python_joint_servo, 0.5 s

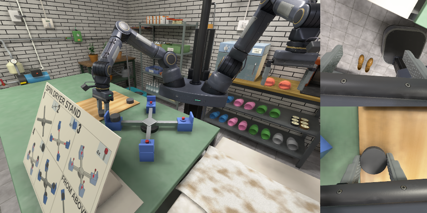R joints 40 45 35 86 -57 51 28, 548 -373 851, 17 -3 -98, -20 -98 -1, 44. L joints 0 1 -16 99 -20 75 -13, 361 383 1067, 0 0 -100, 0 -100 0, 110. Torso joints 503. Base. Camera 1032 156 1250, -81 -34 -48, -39 92 2
right.servo_j([0.705, 0.790, 0.605, 1.495, -0.990, 0.897, 0.484])
right.gripper.move(0.044)
left.servo_j([0.008, 0.015, -0.287, 1.727, -0.342, 1.310, -0.220])
left.gripper.move(0.110)
torso.move(0.503)
base.move(0.000, 0.000, 0.000)

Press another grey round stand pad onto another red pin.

right.servo_j([0.591, 0.688, 0.681, 1.464, -0.922, 1.038, 0.476])
right.gripper.move(0.034)
left.servo_j([0.008, 0.015, -0.286, 1.726, -0.342, 1.311, -0.220])
